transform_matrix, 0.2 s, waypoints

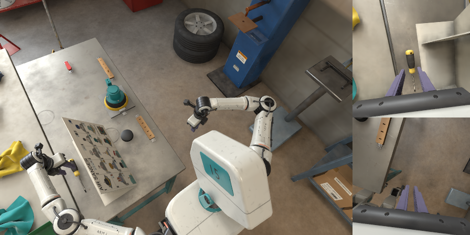R 399 -232 128, 0 0 -100, 21 -98 0, 16. L 577 435 78, 0 -21 -98, -1 -98 21, 43. Base. Camera 97 213 1203, 34 -33 -88, -57 -82 8
right matrix: 0.977 0.211 -0.002 0.399 0.211 -0.977 -0.002 -0.232 -0.003 0.001 -1.000 0.128; gripper: 0.016
left matrix: 1.000 -0.010 -0.003 0.577 -0.011 -0.978 -0.210 0.435 -0.001 0.210 -0.978 0.078; gripper: 0.043
base: 0.000 0.000 0.000

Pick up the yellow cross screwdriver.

right matrix: 0.977 0.212 -0.001 0.399 0.212 -0.977 0.000 -0.233 -0.001 -0.001 -1.000 0.128
left matrix: 0.992 -0.019 0.121 0.576 0.006 -0.978 -0.207 0.424 0.122 0.206 -0.971 0.038
